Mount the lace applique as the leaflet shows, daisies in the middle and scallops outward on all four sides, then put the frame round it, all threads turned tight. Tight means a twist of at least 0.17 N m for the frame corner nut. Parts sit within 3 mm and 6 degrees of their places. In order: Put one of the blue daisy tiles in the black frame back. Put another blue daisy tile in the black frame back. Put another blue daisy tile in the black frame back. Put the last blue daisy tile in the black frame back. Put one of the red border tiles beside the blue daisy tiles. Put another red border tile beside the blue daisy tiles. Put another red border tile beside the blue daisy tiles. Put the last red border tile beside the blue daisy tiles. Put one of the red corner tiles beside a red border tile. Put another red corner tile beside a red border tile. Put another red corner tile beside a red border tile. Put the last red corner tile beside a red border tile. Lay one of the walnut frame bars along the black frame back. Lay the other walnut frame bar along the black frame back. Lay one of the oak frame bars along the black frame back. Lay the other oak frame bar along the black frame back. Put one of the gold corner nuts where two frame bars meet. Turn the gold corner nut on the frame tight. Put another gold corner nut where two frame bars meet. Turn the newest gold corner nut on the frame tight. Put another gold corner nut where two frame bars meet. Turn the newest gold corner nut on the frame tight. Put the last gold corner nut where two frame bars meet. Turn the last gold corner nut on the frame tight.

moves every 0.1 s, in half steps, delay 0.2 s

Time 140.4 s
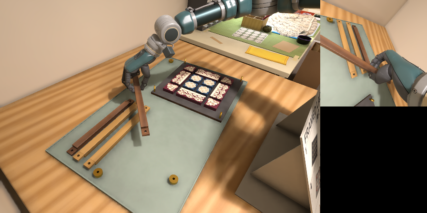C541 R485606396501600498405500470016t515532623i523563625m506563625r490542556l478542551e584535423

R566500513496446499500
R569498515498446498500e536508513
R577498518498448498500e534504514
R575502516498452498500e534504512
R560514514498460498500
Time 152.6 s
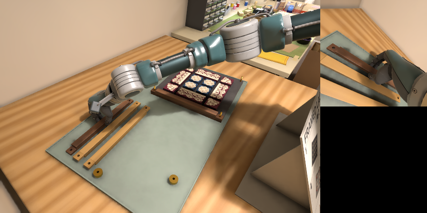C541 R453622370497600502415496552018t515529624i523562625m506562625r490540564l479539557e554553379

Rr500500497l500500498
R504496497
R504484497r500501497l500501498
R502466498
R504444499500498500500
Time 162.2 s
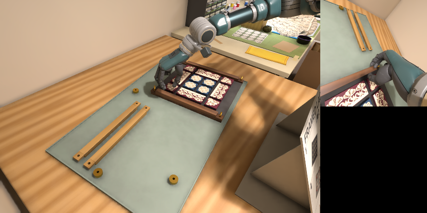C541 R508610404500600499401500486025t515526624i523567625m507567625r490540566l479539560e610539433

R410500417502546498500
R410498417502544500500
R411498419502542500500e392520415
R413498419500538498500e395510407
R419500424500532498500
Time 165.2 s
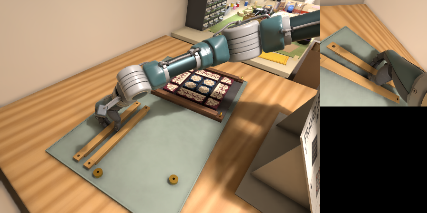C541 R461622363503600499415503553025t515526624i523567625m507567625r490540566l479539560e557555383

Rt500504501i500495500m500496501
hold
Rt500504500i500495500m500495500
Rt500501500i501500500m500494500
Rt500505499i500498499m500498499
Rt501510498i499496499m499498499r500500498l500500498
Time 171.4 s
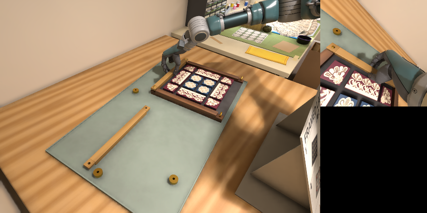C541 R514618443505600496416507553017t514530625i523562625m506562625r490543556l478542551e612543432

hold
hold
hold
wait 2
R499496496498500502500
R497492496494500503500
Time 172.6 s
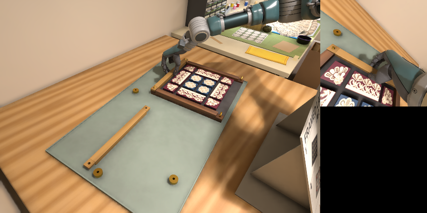C541 R514618443503600493415506553017t514529625i523562625m506562626r490543556l478542551e613543432

R502500502
R500500498
R499502496
R499500496
hold
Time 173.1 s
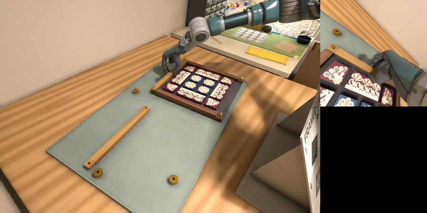C541 R514619444503600493415506553018t514529625i523562625m506562626r490543556l478542551e613543432

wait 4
R500498498t501506499i500497500m500498499
R498498498t501500500i500499500m500499500
R498496498t500499500i500501500m500501500
R498492498t500499500i500502500m500502500
R498480498t500499500i500503500m500503500
R497466494t500499499i500504500m500504500
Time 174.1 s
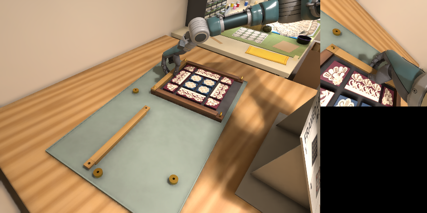C541 R514619444503600493415506553020t514527625i524562625m506562626r490543556l478542551e613543432

R493460477i500502500m500504500r500499501l500499501
R482460454502500502500t501500500i500502500r500499502l501498504
R468474426m500501500r500498506l500499503
R457490403502500502500t501501500r500499504l501498505e456512488
R452500393504500501500l500500503e445518481
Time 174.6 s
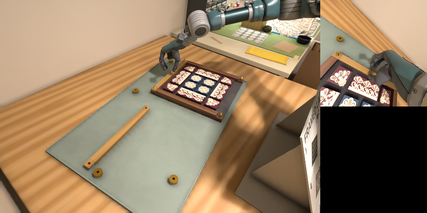C541 R510610438502600494415505553027t514525625i524566625m506568626r490542558l478541553e611542432

R449500390504500501500r500500502l500500503e440522476
R451500388504498501500l500500502
R451498389504498503500r500500502
R451498389504500503500r500500502
R451500389504500503500r500500502l501500501e429522453
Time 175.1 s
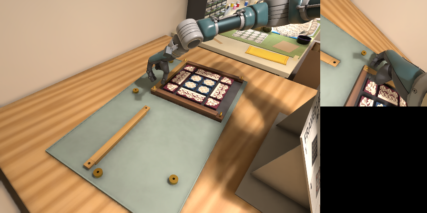C541 R497610409501600497415502553026t515526624i524567625m506568626r490541563l478540558e594548424

R453500391r500500502e429518449
R454500397504500501500e432516444
R457502407r500499501l500499501e440516443
R465508418502500502500e448514446
R476518443
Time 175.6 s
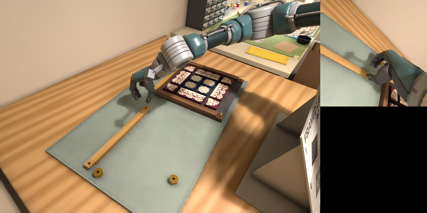C541 R484610381498600501415498553026t515526624i524567625m506568626r490541565l479540559e576553410

R485526466502500502500
R494522483
R499510490
R501502494
hold
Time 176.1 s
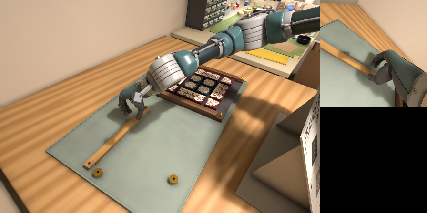C541 R479615370497600502415497553026t515526624i524567625m506568626r490540566l479539560e570557403

hold
hold
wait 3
R498514500
R496530501
R498532498
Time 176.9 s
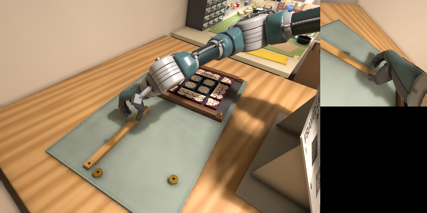C541 R479616370497600502415497553026t515526624i524567625m506568626r490540566l479539560e570557402

R500524498
R500514498
R502508498
R502504498
hold
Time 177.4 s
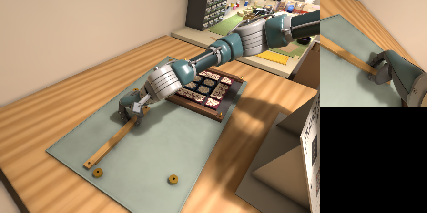C541 R478622370497600502415497553026t515526624i524567625m506568626r490540566l479539560e571560400

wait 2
Rt500505500i500496500m500494500
hold
Rt500505500i500495500m500494499
Rt500499500i500495500m500499499
Rt500507498i500498499m500496498l500500499
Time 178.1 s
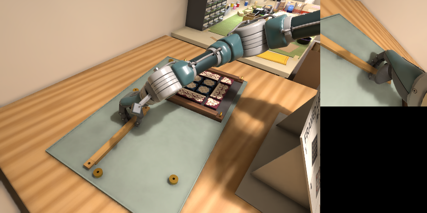C541 R478623370497600502415497553020t515529625i524564625m506564626r490540566l479539560e571560400

Rt502518495i499494498m500492497r500501498l501501498
Rt503528490i498490496m499488495r500500497l501500497
Rt503529488i498487495m499486494r500500497l501500497
Rt503528489m499485494r500500497
Ri498486495r500500497l501500498
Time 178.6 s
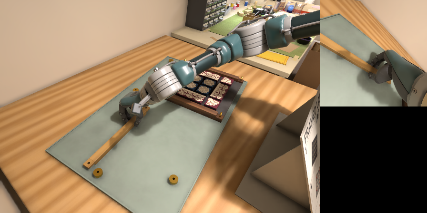C541 R478623370497600502415497553016t515531624i524563625m506563625r490540563l479539557e571560400

Rr500500497l500500498
Rr500500497l500500498
R502486498
R502464498r500501498l500501498
R506440499e499472520
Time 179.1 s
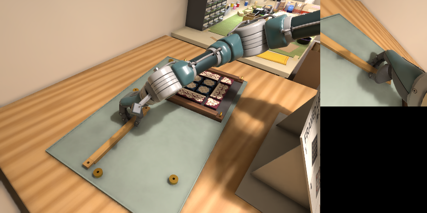C541 R478622370497600502415497553016t515531624i524562625m506562625r490540559l479539554e571560400

R517424506
R543432521498498500500r499501499l500501499
R582460538
R610486550498500500500
R618496553m500486494r500501499l500501499e601486573
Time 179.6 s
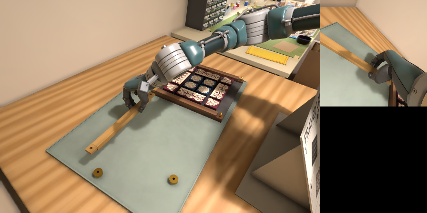C541 R488607374497600501415497552016t515531624i524562625m506562625r490541557l478541552e578554412

R618498553e606478567
R618500553498500500500e613474560
R618502553e620468553
R618500553498500500500e623460544
R618500553e626448536
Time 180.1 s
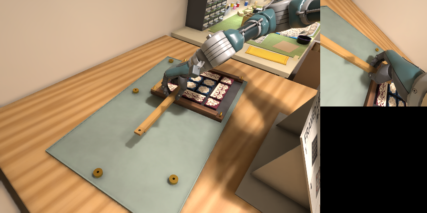C541 R519606390496600500415496552016t515531624i524562625m507562625r490542556l478542551e607548429

R618500553498500500500
R618498553
R618498553498500500500
R616500553498500502500
R614500553
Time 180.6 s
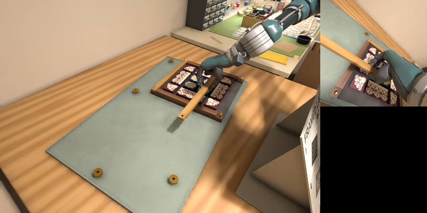C541 R551606405495600498415497552016t515531624i524562625m507562625r490542556l478542551e641531435

R610500550
R599502545
R577512536
R552524523
R530526512
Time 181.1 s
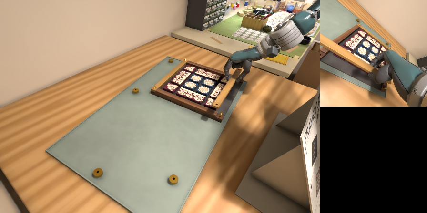C541 R578607417494600498415496552016t515531624i524562625m507562625r490542556l478542551e662508429

R515518506
R506508501
R502500498498500500500
R500498498
hold
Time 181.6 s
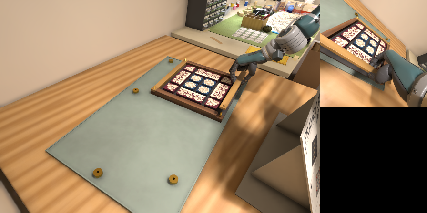C541 R582612419494600498415496552016t515531624i524562625m507562625r490542556l478542551e662508428

hold
hold
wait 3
R499506494504500499500
R497512490508500497500
R497512492
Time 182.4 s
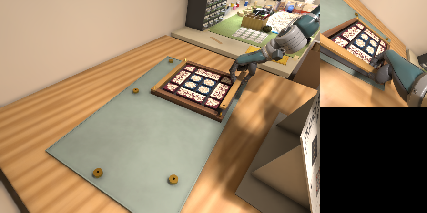C541 R582612420494600497415497552016t515531624i524562625m507562625r490542556l478542551e662507428

R499506496
R502502498
hold
hold
hold
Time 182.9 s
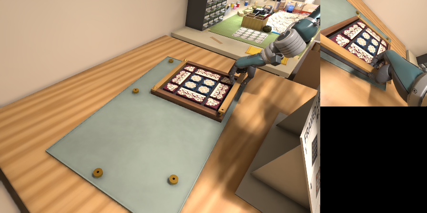C541 R581614419496600500415496552016t515531624i524562625m507562625r490542556l478542551e661510429

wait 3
R500502498
R500504498
R500506498
R500506498
R502510498
R502514498
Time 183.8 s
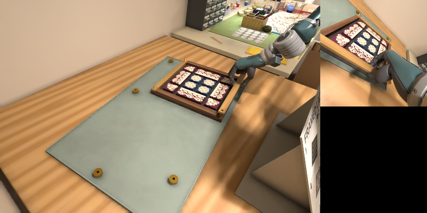C541 R581615419496600500415496552016t515531624i524562625m507562625r490542556l478542551e660511429

R502514498
R502512498
R502508498
R499506496
hold
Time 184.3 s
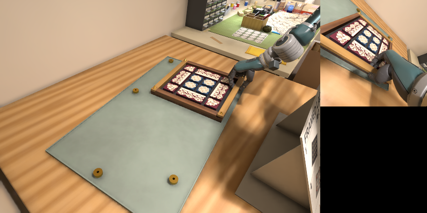C541 R582619419495600500415496552016t515531624i524562625m507562625r490542556l478542551e659513430

R502504498500500500500
hold
hold
hold
hold
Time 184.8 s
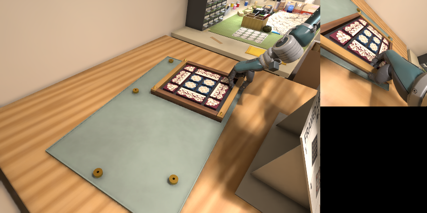C541 R582619419495600501415496552016t515531624i524562625m507562625r490542556l478542551e659513430

hold
R499500496498500502500
R499498494496500503500
R499500492496500503500
R501502496
R504502499
R504502503
R504504503
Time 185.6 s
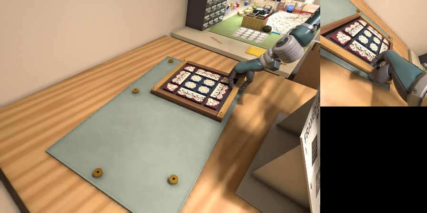C541 R582619418494600499415495552016t515531624i524562625m507562625r490542556l478542551e659513430

R504504501
R502506500
R502506498
R501506496m499487495r500501499
hold
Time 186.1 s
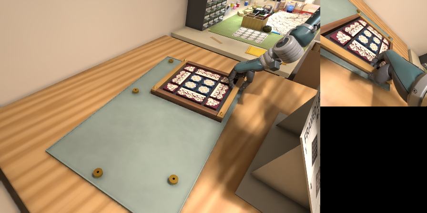C541 R582619419493600499415495552016t516531624i524562625m507562625r490542556l478542551e659513430

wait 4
Rt501515496i499493498m499493498
R503504496t501500500i500499500m500499500
Rt500499500i500501500m500501500
R505500495t500499500i500501500m500502500
R505484495t500498500i500502500m500502500
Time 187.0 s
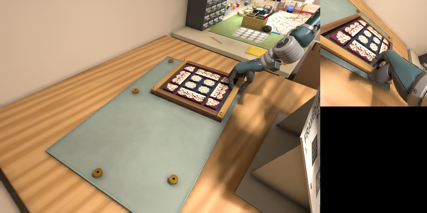C541 R582619418493600499415495552018t516530625i524564626m507563625r490543556l478542551e659513430

R499466494t500497500m500502500
R478448485500496500500t500497500i500502499m500501499
R452442470500494500500t500498500i500501500m500502500r500499502l500499501
R419458452500492500500r500498504l500498504
R391480436500490500500i499500500r500498507l501497504
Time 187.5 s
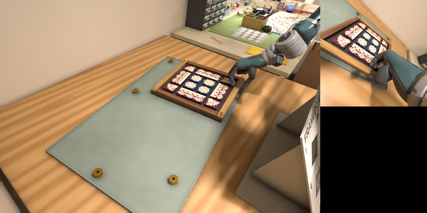C541 R579611416494600499414495551025t515527625i524567625m507567625r490543556l478542551e660510429

R379494425500488500500m499500500l501499505
R379498423502488498500e394600520
R381498423502486500500r500500502l500500503
R383498423502484500500r500500502
R391500422500484500500r500500502l500500502
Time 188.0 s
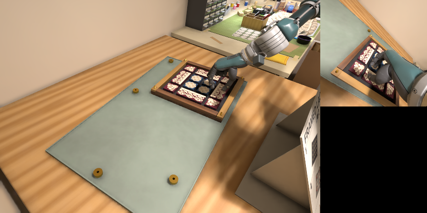C541 R553607401495600498410496543026t515526625i524567625m506568626r490541563l479539557e643530434

R392498419500484502500r500500502
R394498419502484502500
R397500421502484500500e386536463
R399498421500484500500e392524458
R403498420500482502500e399518451
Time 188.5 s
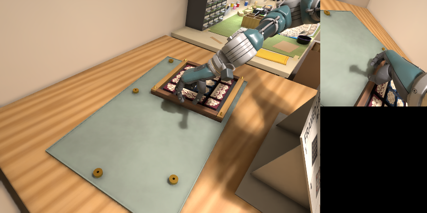C541 R523607380495600499404496529026t515526625i524567625m506568626r490540566l478539559e610548429

R409498419502482502500e404516444
R411498419502484502500e409512441
R413498419500484500500e415508437
R415498419500484500500e418502432
R417498418502484502500e424498427
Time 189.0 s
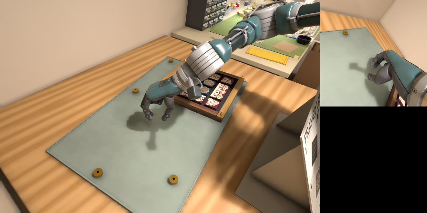C541 R495607357496600499401496512026t515526625i524567625m506568626r490540566l478539559e578554412

R420500418502486502500e429498423
R425498419500488502500e435496420
R429498421500488502500e443494417
R436498428500490502500e451492420
R447500436500494502500e460492425
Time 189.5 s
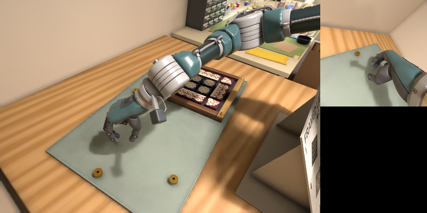C541 R473607335496600499400496499026t515526625i524567625m506568626r490540566l478539559e559552390

R461500451500496502500
R473498463500496502500
R483498478
R492498487
R499500494
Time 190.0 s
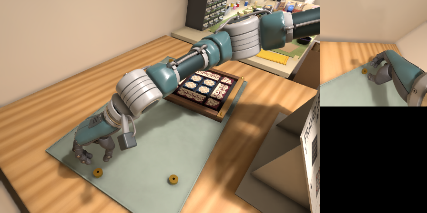C541 R461607321496600500400496493026t515526625i524567625m506568626r490540566l478539559e552550376

hold
hold
hold
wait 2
R502500500
hold
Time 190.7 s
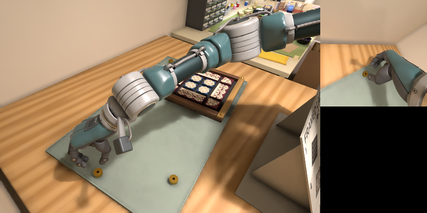C541 R460607320496600500400496493026t515526625i524567625m506568626r490540566l478539559e551551375

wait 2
R502504500e498504498
R502516500e498516498
R502530500e500532498
R502538498e500538498
R502532498e498534498
R502516498
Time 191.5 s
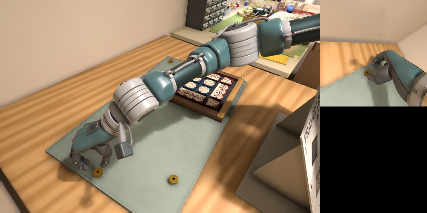C541 R460612321496600500400496493026t515526625i524567625m506568626r490540566l478539559e551554375

hold
hold
hold
hold
R502496498t500499500i500501500m500501500
R502492498500498500500t500497500i500503500m500503500
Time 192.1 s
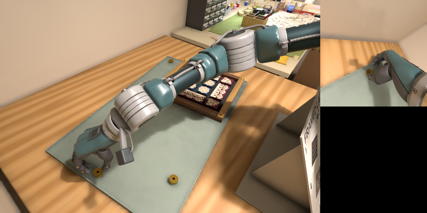C541 R460615320496600500400496493026t515526625i524567625m506568626r490540566l478539559e551558375

hold
hold
hold
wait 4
R503514504500502500500
R503530506
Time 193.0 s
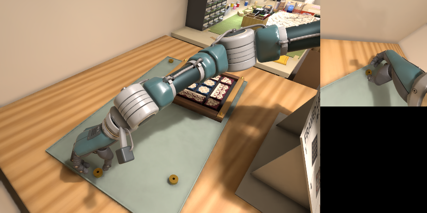C541 R460615320496600500400496492032t515523625i524570625m506570626r490540566l478539559e551558375

R503534506
R502526500
R502518498500502500500
R502514498
hold
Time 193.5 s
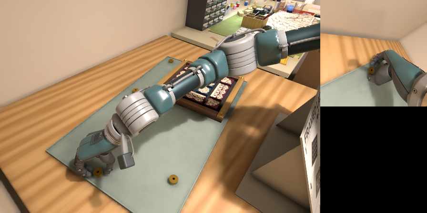C541 R460622321496600499400496493032t515523625i524570625m506570626r490540566l478539559e552561374

hold
hold
Rt500506500i500495500m500494500
hold
Rt500506500i500495500m500494500
Rt500505500i500495500m500494500
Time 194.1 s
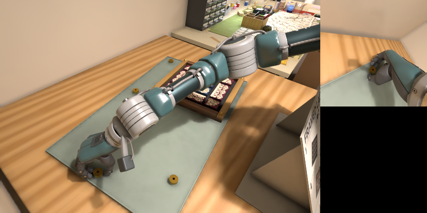C541 R460623321496600499400496494024t515527625i524566625m506566626r490540566l478539559e553562374

Rt500505500i500495500m500494500
Rt500500499i500495500m500500499
Ri500495500
Rt500507498i500499499m500495498
Rt501513497i499498498m500493498r500500498l501500498
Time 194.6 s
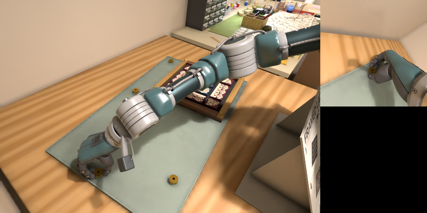C541 R460623321496600499400496494019t515528625i524560626m506564625r490540566l478539559e553562374

Rt501511498i499499499m500494499r500500497
Rt500510498i499497499r500500497l501500497
Rt500510498m500493498r500500497
Ri500496499r500500497l501500498
Rr500500497l500500498
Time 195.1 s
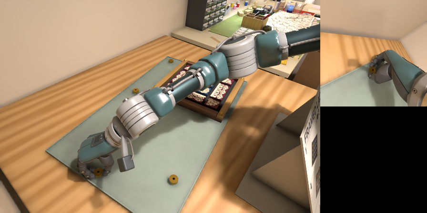C541 R460623321496600499400496494017t516530625i523561625m507563626r490540562l479539556e553562374

R502488500t500511497m499493497r500500497l500500498
R502468498l500500498
R505446507500496500500i499496499m499492497r500501497l500501498
R511432525500488500500t500512497l500501498
R521438554500480500500e516468573
